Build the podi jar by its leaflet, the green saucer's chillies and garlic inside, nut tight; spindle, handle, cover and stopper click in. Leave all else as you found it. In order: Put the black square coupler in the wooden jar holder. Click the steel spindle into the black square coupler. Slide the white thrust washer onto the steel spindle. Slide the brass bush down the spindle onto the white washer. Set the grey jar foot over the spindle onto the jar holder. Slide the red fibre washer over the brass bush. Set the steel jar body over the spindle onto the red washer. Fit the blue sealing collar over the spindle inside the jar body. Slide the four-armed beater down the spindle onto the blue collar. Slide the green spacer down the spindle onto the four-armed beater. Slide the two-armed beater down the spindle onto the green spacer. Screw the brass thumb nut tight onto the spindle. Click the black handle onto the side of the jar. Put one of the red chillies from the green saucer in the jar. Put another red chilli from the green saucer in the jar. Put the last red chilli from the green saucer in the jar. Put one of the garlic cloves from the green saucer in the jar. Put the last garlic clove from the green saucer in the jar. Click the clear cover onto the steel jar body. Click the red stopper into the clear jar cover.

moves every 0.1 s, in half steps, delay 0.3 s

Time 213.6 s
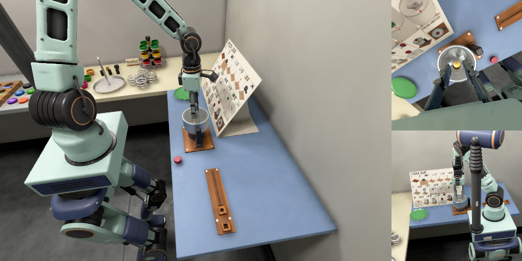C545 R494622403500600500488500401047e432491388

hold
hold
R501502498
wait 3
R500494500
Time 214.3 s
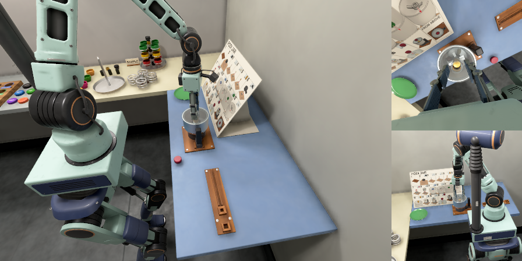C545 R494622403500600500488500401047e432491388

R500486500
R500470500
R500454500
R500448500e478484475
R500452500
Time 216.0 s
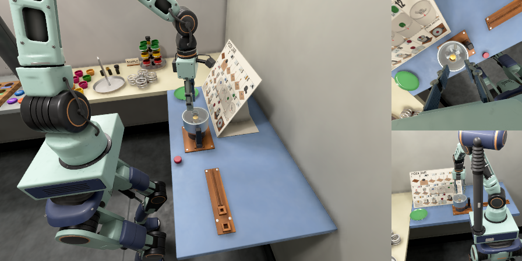C545 R489607399500600500488500401047e421486376

hold
R502500501
hold
hold
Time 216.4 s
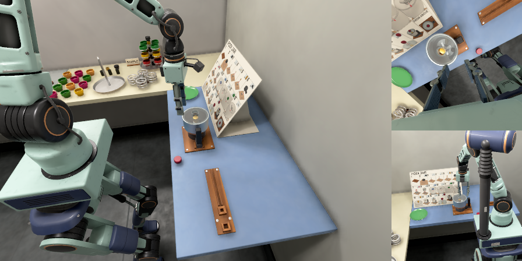C545 R482607393500600500489500401047e414486370

hold
R501490498
R498482493500498500500
R493492480500496500500
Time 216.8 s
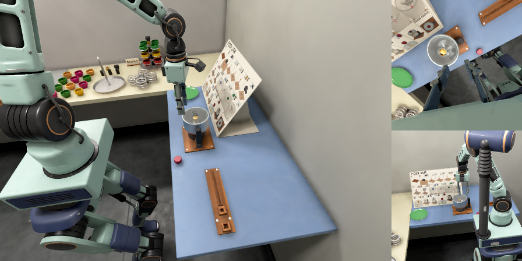C545 R482607394500600500489500401047e414486370

R487510462500494500504
R482532442500490500500
R480550428500486500500
R480566427500486500500
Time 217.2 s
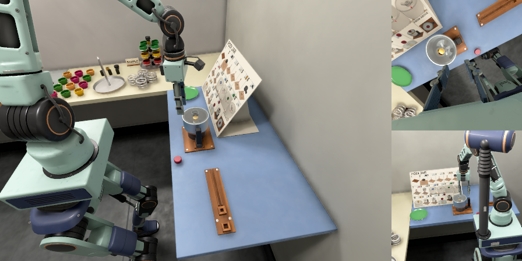C545 R481606389500600500491500400048e414484366

R481574431500486500500
R483584440498484499500
R486588451498484499500
R490584466499486502500
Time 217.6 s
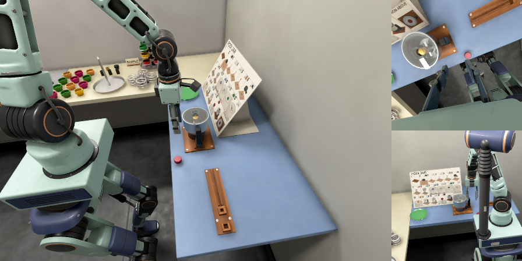C545 R476620373500600501502501400051e419484364

R495574480500490500500e566532526
R498552493500494500500
R497532497500496500500
R500512500
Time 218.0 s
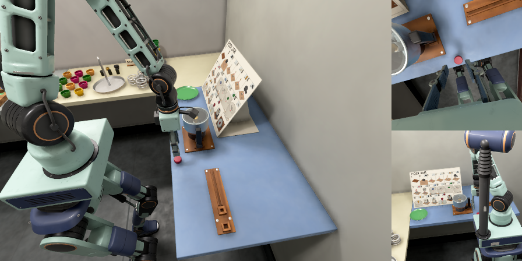C545 R474638365500600500512500401051e433491370

R500502500
hold
hold
hold
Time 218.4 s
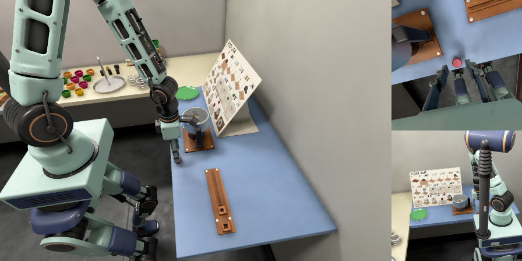C545 R474642365500600500514500401051e437493371

hold
R502498501
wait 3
R500510500
R499522498
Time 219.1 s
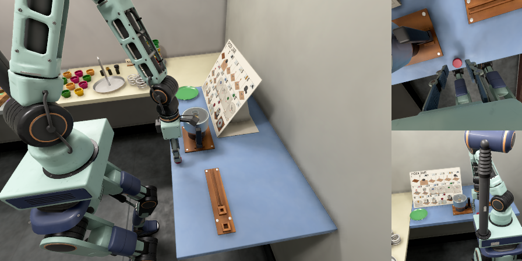C545 R474642365500600500514500401051e437493371

R499530498
R499534498
R500528500
R500518500
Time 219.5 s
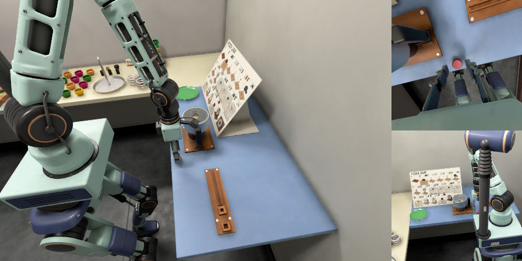C545 R474646365500600500514500401051e441495371

R500508500
R500502500
hold
R500500500500500500468
